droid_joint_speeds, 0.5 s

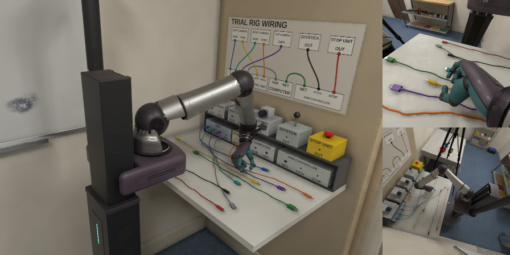R joints 17 73 33 73 131 -94 40, 495 -93 34, 0 -51 -86, -100 0 0, 11, tips 17 28 106, 17 66 108, 6 43 74, -10 40 66, -21 39 60. Torso joints 723. Base. Camera -447 -806 683, 60 71 -36, 77 -64 4

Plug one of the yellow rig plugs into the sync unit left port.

[0.09, 0.09, -0.07, -0.07, -0.07, 0.07, -0.08, 0.88, 0.000, 0.000, 0.000, 0.000, 0.000, 0.000, 0.000, 0.000, 0.000, 0.000, 0.000, 0.000, 0.000, 0.000, 0.000, 0.000, 0.000, 0.000, 0.000]
